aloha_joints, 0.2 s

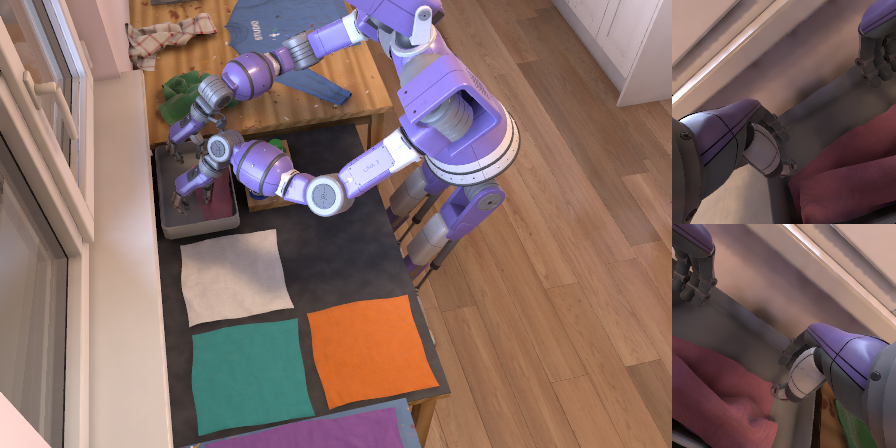R joints 66 32 -46 81 30 -64 34, 623 -188 52, 0 0 -100, 100 2 0, 33, tips 15 23 124, 21 71 125, 4 71 125, -13 71 122. L joints 72 4 -54 68 12 -73 50, 623 -15 54, 0 0 -100, -100 -2 0, 32, tips 15 -23 124, 21 -71 125, 4 -70 125, -13 -71 122. Torso joints 454. Base. Camera 519 1186 1392, -14 -61 -78, -97 23 -1
[1.265, 0.078, -0.944, 1.188, 0.216, -1.270, 0.876, 0.33, 0.015, -0.023, 0.124, 0.021, -0.071, 0.125, 0.004, -0.070, 0.125, -0.013, -0.071, 0.122, 1.158, 0.552, -0.798, 1.412, 0.525, -1.118, 0.587, 0.34, 0.015, 0.023, 0.124, 0.021, 0.071, 0.125, 0.004, 0.071, 0.125, -0.013, 0.071, 0.122, 0.454, 0.000, 0.000, 0.000]

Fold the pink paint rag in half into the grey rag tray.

[1.248, 0.072, -0.945, 1.147, 0.210, -1.230, 0.882, 0.33, 0.015, -0.024, 0.124, 0.021, -0.071, 0.125, 0.004, -0.070, 0.125, -0.013, -0.071, 0.121, 1.154, 0.537, -0.820, 1.366, 0.520, -1.076, 0.587, 0.34, 0.015, 0.023, 0.124, 0.021, 0.070, 0.125, 0.004, 0.071, 0.125, -0.013, 0.071, 0.122, 0.455, 0.000, 0.000, 0.000]
